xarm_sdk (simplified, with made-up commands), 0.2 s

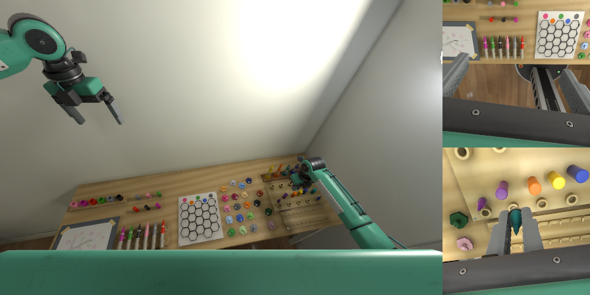R 508 -398 130, -1 0 -100, 18 -98 0, 14. L 501 366 599, 0 0 -100, 0 -100 0, 110. Base. Head 0 49. Camera 131 0 902, 65 0 -76, 0 -100 0
right.set_servo_cartesian([507.8, -398.3, 129.8, -180.0, 0.3, 10.2])
right.set_gripper_position(105)
left.set_servo_cartesian([501.2, 365.7, 599.5, 179.9, 0.1, 0.1])
left.set_gripper_position(850)
base.move(0.0, 0.0, 0.0)
head.move(-0.1, 49.3)

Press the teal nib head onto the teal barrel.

right.set_servo_cartesian([556.1, -404.1, 136.8, -180.1, 0.2, 10.2])
right.set_gripper_position(67)
left.set_servo_cartesian([502.0, 365.7, 599.1, 179.9, 0.1, 0.1])
base.move(0.0, -0.1, 0.0)
